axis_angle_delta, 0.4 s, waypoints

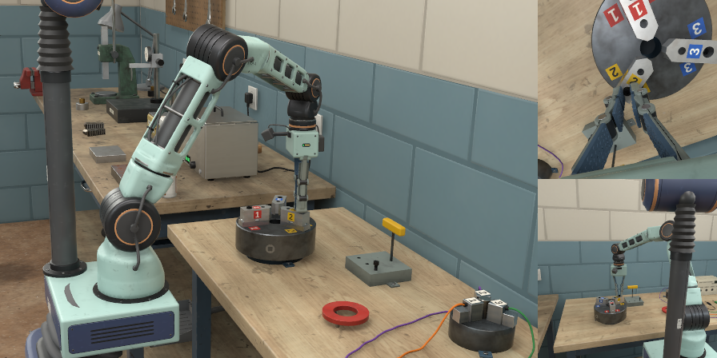R 484 193 149, 1 -3 -100, 22 97 -2, 12. Base. Camera -259 -1382 690, 37 89 -27, 93 -38 3

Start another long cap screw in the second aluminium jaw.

position: 0.0 0.1 -0.2; rotation: 0.00 0.00 -1.00 52.2; gripper: 0.0
base: 0.0 0.0 0.0
